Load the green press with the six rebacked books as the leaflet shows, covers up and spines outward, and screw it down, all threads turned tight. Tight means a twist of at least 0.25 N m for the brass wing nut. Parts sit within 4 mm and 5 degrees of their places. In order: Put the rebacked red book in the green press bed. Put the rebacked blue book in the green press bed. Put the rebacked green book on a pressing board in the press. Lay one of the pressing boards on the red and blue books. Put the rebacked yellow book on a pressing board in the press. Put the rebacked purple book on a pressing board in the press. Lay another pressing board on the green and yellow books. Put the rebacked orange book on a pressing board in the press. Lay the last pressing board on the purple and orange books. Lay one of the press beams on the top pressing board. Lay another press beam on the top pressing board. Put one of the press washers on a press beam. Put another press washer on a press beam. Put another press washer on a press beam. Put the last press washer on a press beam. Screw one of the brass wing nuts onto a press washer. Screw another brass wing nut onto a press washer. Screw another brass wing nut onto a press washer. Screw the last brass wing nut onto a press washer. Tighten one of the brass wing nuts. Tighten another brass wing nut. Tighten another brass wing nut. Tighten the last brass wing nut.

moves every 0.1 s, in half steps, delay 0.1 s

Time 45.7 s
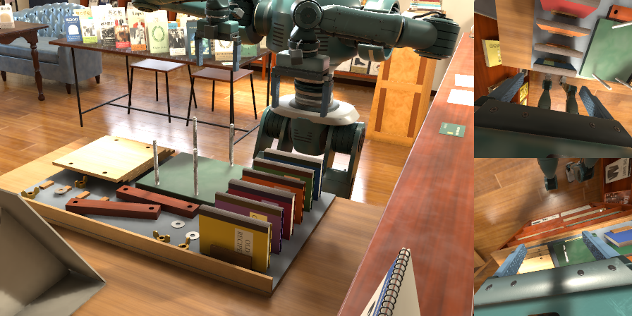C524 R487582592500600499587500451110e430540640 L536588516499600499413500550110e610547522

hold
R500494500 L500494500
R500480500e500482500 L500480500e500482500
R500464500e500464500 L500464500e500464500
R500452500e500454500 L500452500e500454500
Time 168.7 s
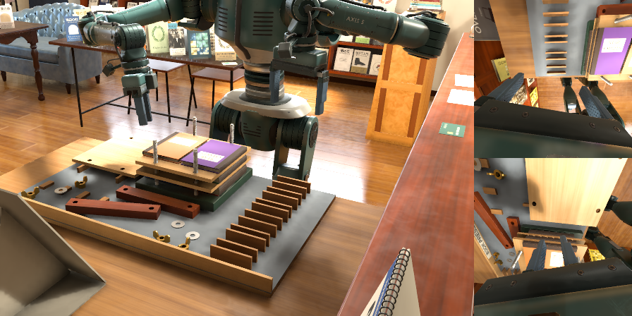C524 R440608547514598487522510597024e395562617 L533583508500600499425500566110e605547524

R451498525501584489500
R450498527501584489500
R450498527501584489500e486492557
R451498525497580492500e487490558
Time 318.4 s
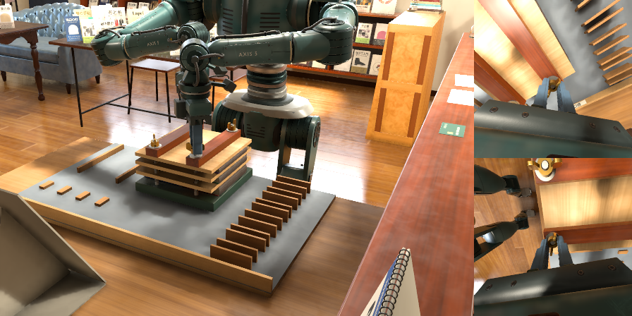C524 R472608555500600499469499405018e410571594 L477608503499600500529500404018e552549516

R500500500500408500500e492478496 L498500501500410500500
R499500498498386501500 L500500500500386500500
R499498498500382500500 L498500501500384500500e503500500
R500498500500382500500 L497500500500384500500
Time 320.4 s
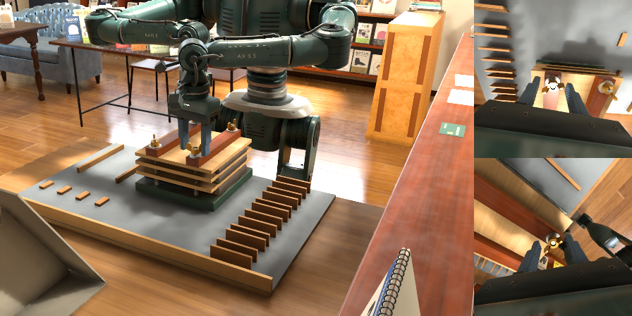C524 R473608555500600500451500587050e407556592 L476608502500600499412500548050e551552516

R498500501500382500500 L503500500500382500500e504500499
R498500501500382500500 L501500502501382502500
R500500500499382498500 L501498502501384502500
R500498500499382498500e496482501 L501500502500384500500
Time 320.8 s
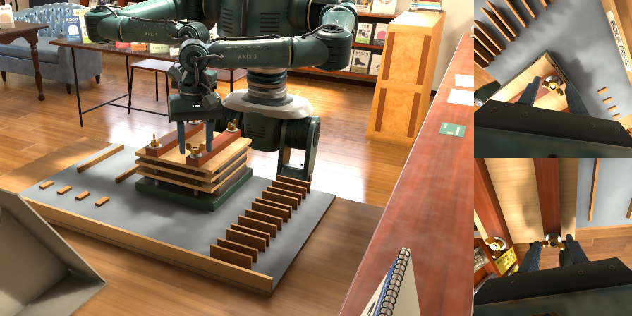C524 R473608555500600500402500520050e407554592 L477608502499600500406499466050e552552516

R498500501500382500500 L501500502500384500500e500504500
R497500500500382500500 L498500501500384500500
R499500498500390500460 L500500500500390500460e500500500
R499500498500428500460 L500502500500430500460
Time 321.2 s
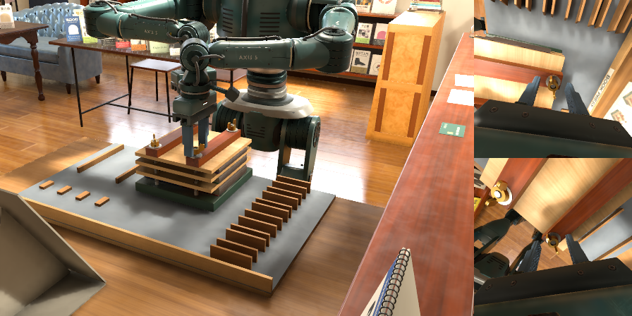C524 R473608555500600500421500439050e406551592 L477608502499600500463499407050e552554516

R500500500500472500460 L500498500500472500460
R500500500500496500462 L500498500500496500465
hold
hold
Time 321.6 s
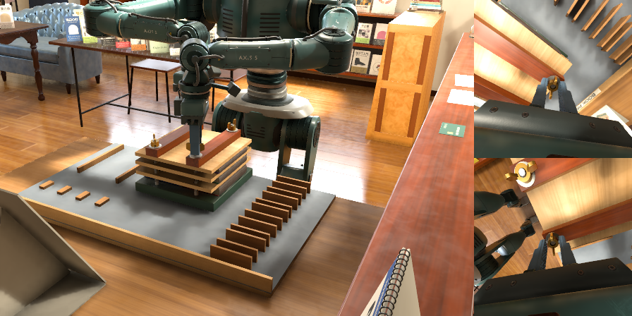C524 R472608555500600499444499417020e406551592 L477608502499600500494500400020e552554516

R501500502500508500500 L500500500500508500500
R501500502500548500500 L500500500500548500500
R501500502500592500500 L500500500500590500500
R503500500500614500500 L500500500500612500500e500494500
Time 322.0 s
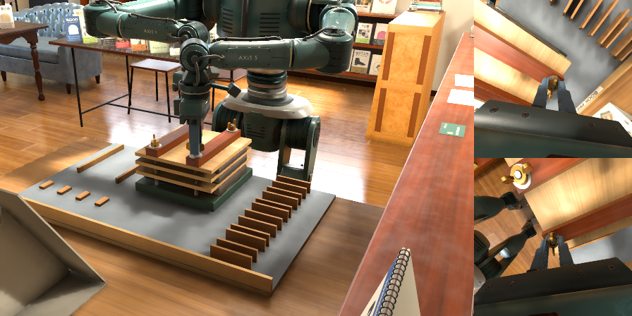C524 R472608555500600499433499426019e406551592 L477608502499600500480499402019e552554516

R503500500500618500500 L499500498500616500500
R503500500500618500500 L499500498500618500500
R502500499500618500500 L499500498500618500500e497496500
R502500499500618500500 L499500498500618500500
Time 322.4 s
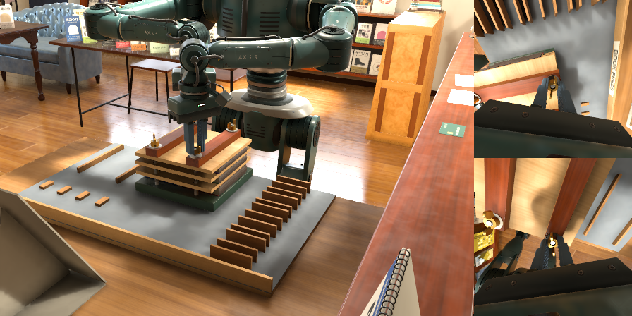C524 R473608555500600500400500500019e407553592 L477608502499600500414499448019e552553516

R502500499500618500500 L499500498500618500500e497494500
R502500499500618500500e500504500 L499500498500616500500
R502500499500618500500 L500500500498616501500
R500500497500618500500 L498500501498618501500e502490499
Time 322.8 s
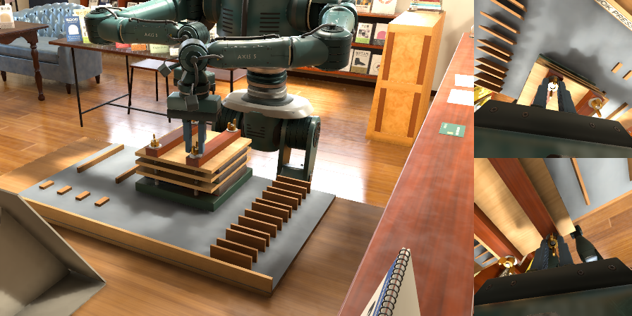C524 R473608555500600499434500575019e407556592 L476608502500600500405500530019e551552516

R500500497500618500500 L498500501500618500500
R499500498500620500500 L498500501500618500500
R499500498500620500500 L498500501500618500500
R499500498500618500500 L500500500500616500500
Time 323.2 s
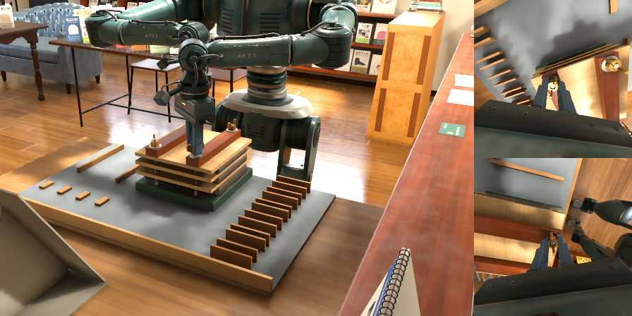C524 R473608555500600499514501599019e407558592 L476608502499600500460500591019e551551516

R499500498500618500500e503508500 L500500500500616500500e500494500
R499500498500618500500 L500500500498618501500
R499500498500618500500 L500500500498618501500
R497500500500618500500 L500500500500618500500e500496500
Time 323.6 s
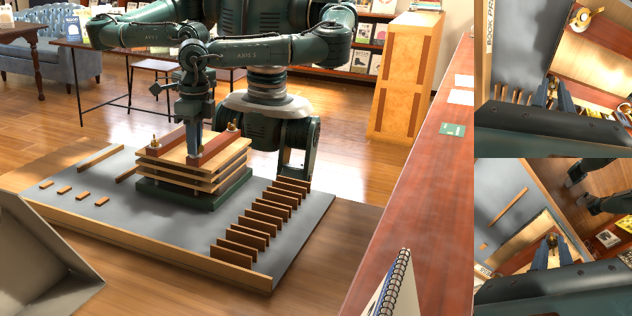C524 R473608555500600499584500555019e408561593 L476608503499600500542501591019e551550516

R497500500500620500500 L500500500497618500500
R498500501500618500500 L500500500498616501500
R498500501500618500500e501512502 L500500500500618500500e501496502
R498500501500618500500 L500500500500618500500
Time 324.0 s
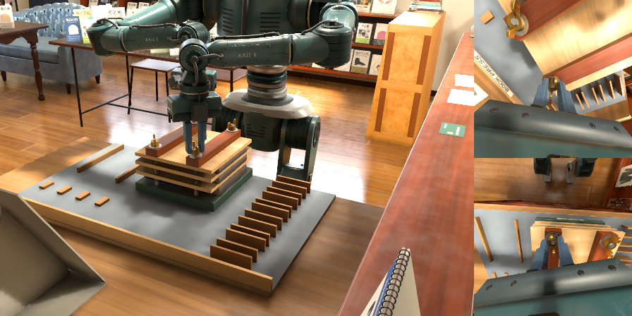C524 R473608555500600499596500473019e408564593 L476608503499600500596501529019e551550516

R498500501500620500500 L500500500498618501500
R498500501500620500500 L500500500498618501500e502496499
R500500503500618500500e502514503 L500500500500616500500
R500500503500618500500 L500500500500616500500
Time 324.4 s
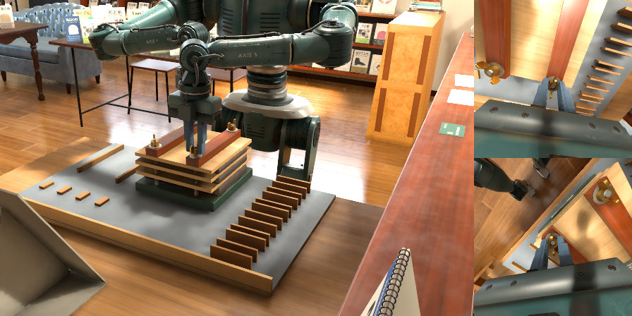C524 R472608555500600499542499409019e409568594 L477608503499600500585500447019e552550516

R500500503500610500500 L500500500500610500500
R501500502500572500500 L500500500500572500500
hold
hold
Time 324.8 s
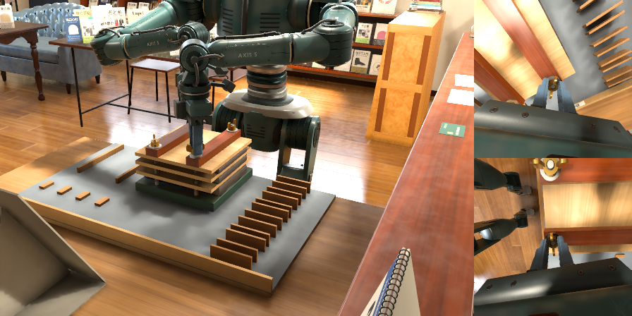C524 R472608555500600499472499404019e410571594 L477608503500600500529500404019e552549516

hold
R500500500500452500531 L498500501500454500531e503496500
R500500500500404500500 L498500501500406500500
R499500498500384500500 L498500501500384500500
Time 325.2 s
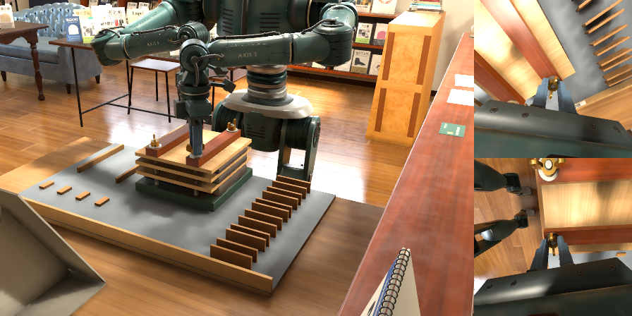C524 R473608555500600499482499402022e410570594 L477608503499600500539500408024e552549516

R499500498500384500500 L498502501500384500500e503500500
R499500498500382500500e493476498 L497500500500384500500
R500500500502382499500 L499498498500382500500
R500498497500382500500 L500500500500382500500
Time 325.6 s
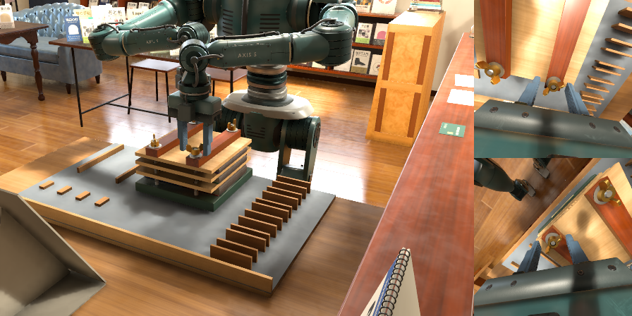C524 R472608555500600499561499421050e409566593 L476609503499600500594501467050e551549516

R502502499500382500500 L500502500500382500500
R502500499500382500500 L499500498500382500500
R500500500500382500500 L499500498500384500500e496502501
R500500500500382500500 L499500498500384500500
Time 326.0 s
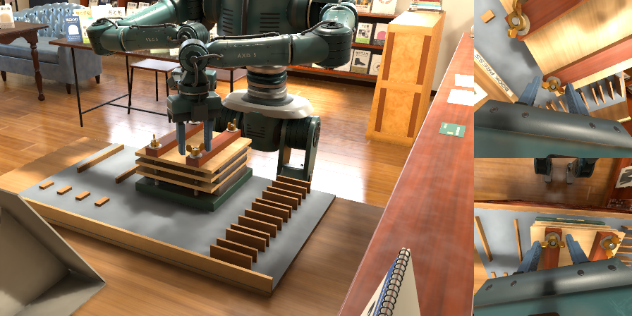C524 R473608555500600499600500494050e408563593 L476608503499600499587501550050e551550516

R501500502500382500500 L499500498500382500500e500496500
R503500500500382500500 L500502500501382502500
R503498500500382500500 L500500497500384500500
R502498499500382500500e498478497 L502498499502384499500
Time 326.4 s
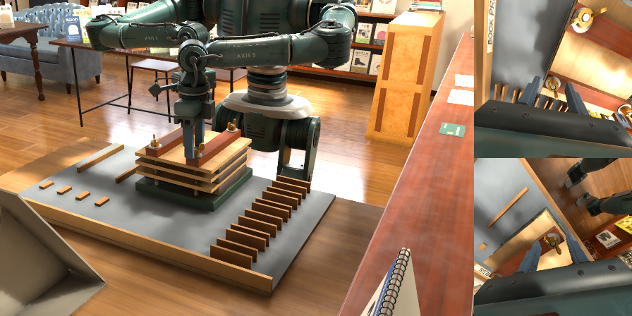C524 R473608555500600499570500572050e407561592 L476609503499600499520501598050e551550516

R501502502500382500500 L502500499502382499500
R498500501500382500500 L502500499500382500500
R500500503500382500500 L502500499500382500500e503504500
R501500502500382500500 L502500499501384502500
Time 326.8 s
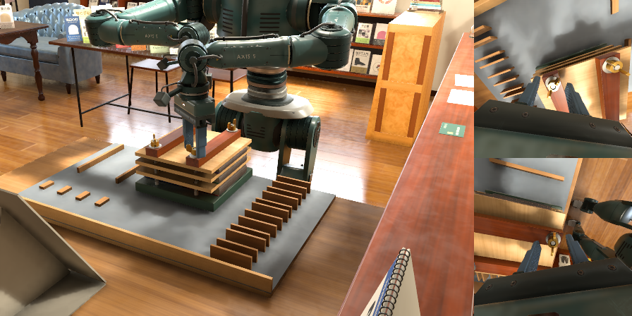C524 R473608555500600500492501600050e407557592 L476609502500600499440500580050e551552516

R501500502500382500500 L502500499500384500500e503502500
R500500500500382500500 L501502502500382500500
R498500501500382500500 L501500502500382500500e502498499
R498500501500382500500 L501500502500382500500
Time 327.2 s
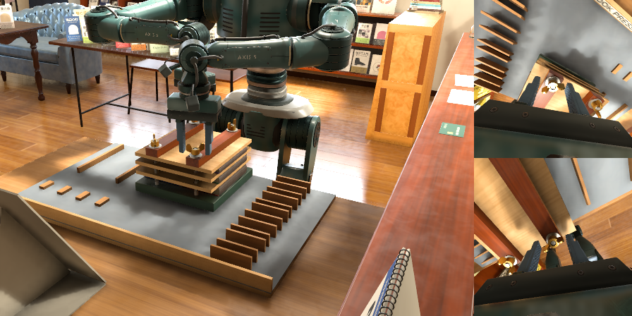C524 R473608555500600500419500559050e407555592 L476609502500600500400500508050e551552516

R498500501500382500500 L503498500500382500500
R499498498500382500500 L501500502500384500500
R500500500500382500500 L501500502500384500500e503504500
R500500500500382500500 L500500503500382500500
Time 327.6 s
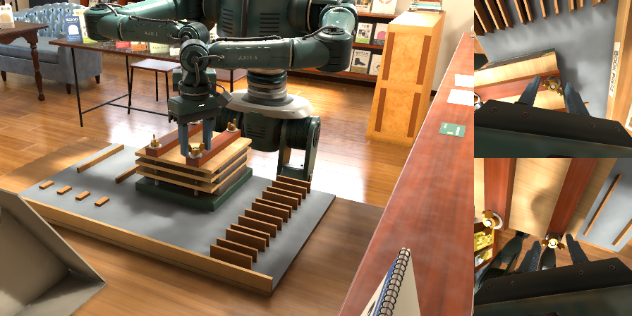C524 R473608555499600500402499478050e407553591 L477608502499600500428499430050e552553516

R498500501500388500460 L498500501500390500460
R497500500500428500460 L500502500500430500460
R499500498502472499460 L500500500500472500460
R500500500502496499464 L500500500500496500463
